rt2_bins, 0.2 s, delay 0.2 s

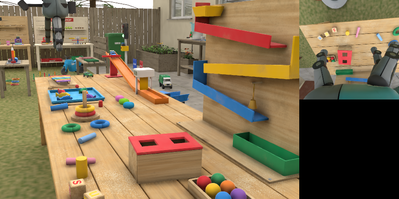R 436 198 395, -1 0 -100, 1 100 0, 104, tips 0 -61 122, 19 86 109, 0 58 124, -19 86 109. Camera 357 -718 446, 35 91 -23, 93 -36 0

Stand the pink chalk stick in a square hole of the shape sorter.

0 140 137 91 128 133 122 75 128 131 127 128 128 128 128 122 127 128 128 128
